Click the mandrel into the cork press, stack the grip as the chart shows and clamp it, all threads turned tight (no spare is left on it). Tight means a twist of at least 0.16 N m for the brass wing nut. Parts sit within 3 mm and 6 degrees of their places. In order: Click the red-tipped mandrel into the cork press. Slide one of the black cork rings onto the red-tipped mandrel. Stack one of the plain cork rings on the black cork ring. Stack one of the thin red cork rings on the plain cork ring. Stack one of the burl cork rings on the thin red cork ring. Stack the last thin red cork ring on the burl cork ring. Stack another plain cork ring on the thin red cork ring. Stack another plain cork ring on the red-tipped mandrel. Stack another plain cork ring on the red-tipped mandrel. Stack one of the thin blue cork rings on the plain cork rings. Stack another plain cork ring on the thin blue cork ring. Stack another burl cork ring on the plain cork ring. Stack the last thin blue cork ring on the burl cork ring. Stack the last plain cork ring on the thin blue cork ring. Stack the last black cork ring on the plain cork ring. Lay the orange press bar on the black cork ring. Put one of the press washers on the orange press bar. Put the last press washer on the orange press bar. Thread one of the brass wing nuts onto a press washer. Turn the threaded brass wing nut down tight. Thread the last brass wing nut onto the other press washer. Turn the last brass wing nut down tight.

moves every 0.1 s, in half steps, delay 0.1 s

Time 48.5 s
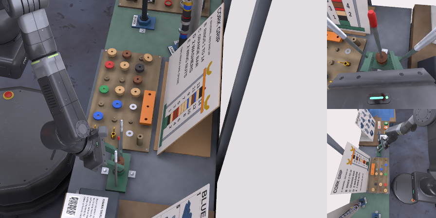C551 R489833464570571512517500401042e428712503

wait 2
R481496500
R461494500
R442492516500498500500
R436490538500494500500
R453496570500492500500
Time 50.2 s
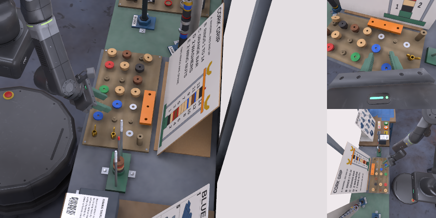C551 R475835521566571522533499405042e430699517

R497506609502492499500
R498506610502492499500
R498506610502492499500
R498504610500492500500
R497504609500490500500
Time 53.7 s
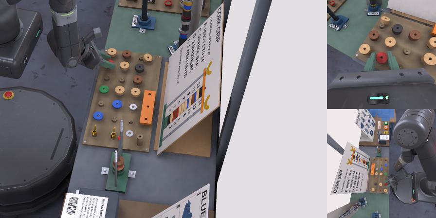C551 R475842569563571531544500410031e453709531

R504434428500506500500
R505448406498508501500
R508458395498508501500
R509460393498508501500
R509462393498510501500
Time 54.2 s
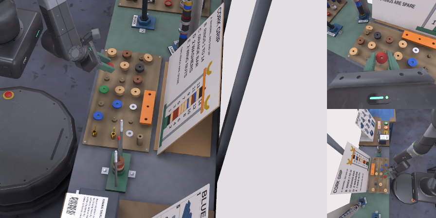C551 R476827549565571528539500408031e434690534

R509462393500510500500
R507462394500508500500
R506462392498508501500
R507462394497508499500
R509462393499508498500
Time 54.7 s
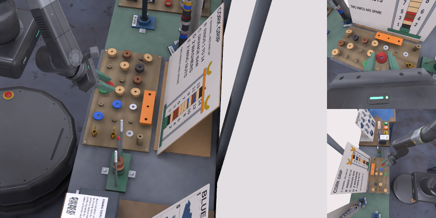C551 R478816520567571523532501405031e422685532

R509462393500508500500
R508462395500510500500
R509462397497510499500
R512462395497508499500
R520462396500508500500
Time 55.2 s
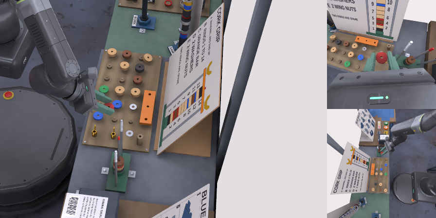C551 R481806491568571517524500403031e417686527

R527464400500508500500
R534468415499508498500
R536474435499506498500
R523484463499504498500
R507494489
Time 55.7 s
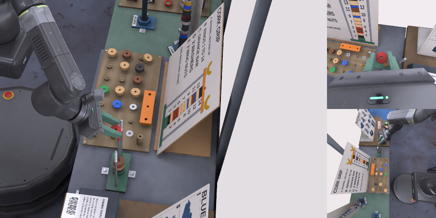C551 R488798466570571513518500402031e418691520

hold
hold
R499508503
R501518502
R501522502
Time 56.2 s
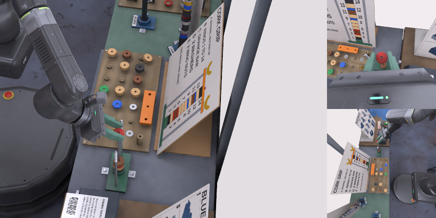C551 R489798465570570512517500401031e419691520

R499522503
R498532504
R499548503
R498568501
R498582501
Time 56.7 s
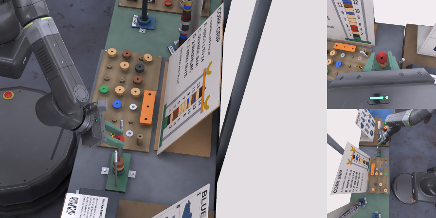C551 R490807465570570512517500401031e422696515

R499586503
R499580503
R498562501
R498542501498502501511
R499520503
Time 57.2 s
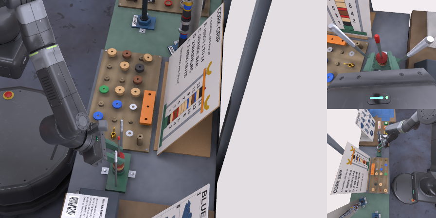C551 R490828464570570512517500402031e427708506

R499504503500500500500
hold
hold
hold
hold
hold
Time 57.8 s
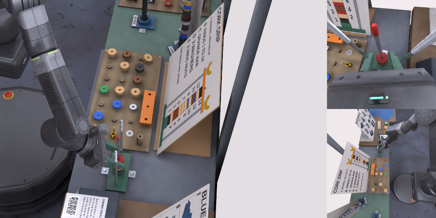C551 R490831464570571512517500401042e428710505

R481496500
R462494499
R444492512
R441494535
R461498565500498500500
R488506590
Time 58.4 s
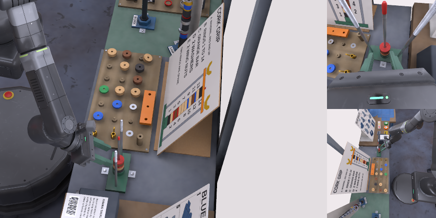C551 R480830467570571512517500401042e422706505

R504510602
R510510603500498500500
R512508602
R512510602500498500500
R511510601
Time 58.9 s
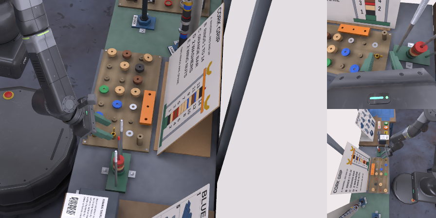C551 R480832493570571513518500402042e426701512

R511510601
R512510602500498500500
R510510603
R510510603502498499500
R510512599502498499500
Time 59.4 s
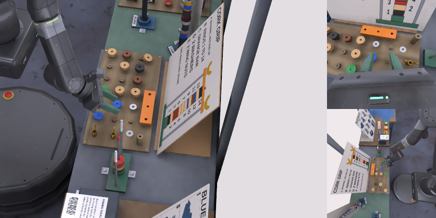C551 R483835520569571513519499402042e434700520

R510510587
R507506570
R504502542
hold
hold
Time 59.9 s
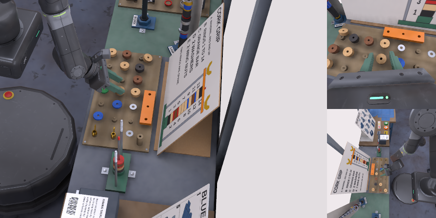C551 R486838540569571514520500402042e442702526

hold
hold
R498512501
R498524501499498498500
R498526501
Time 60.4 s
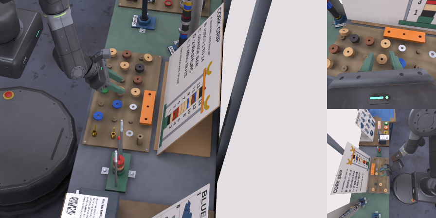C551 R486839540569571514520500402042e443703525

R498518501
R498510501
R498506501
hold
R499500503
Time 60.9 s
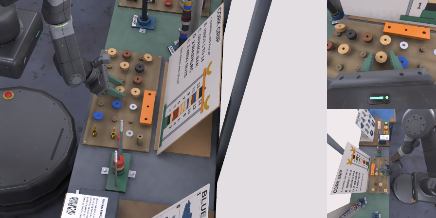C551 R486844540570570514521499402042e445708521

R498498504500500500485
hold
R498498501
hold
hold
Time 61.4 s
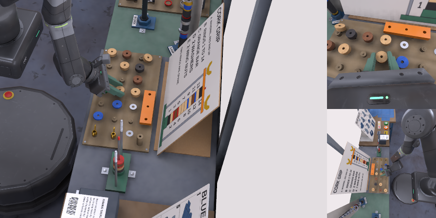C551 R486844540570570514521500402030e446709521

hold
R498488501500500500496
R499472498
R497446483
R496426465500502500500
R497422439
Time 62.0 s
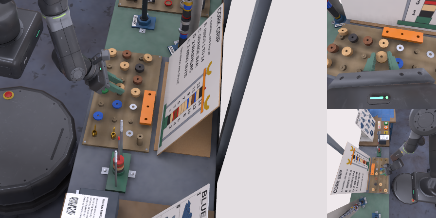C551 R485836537570570515521500402030e442702525

R496432419
R495438405
R496440403498502501500
R496442403
R496442403
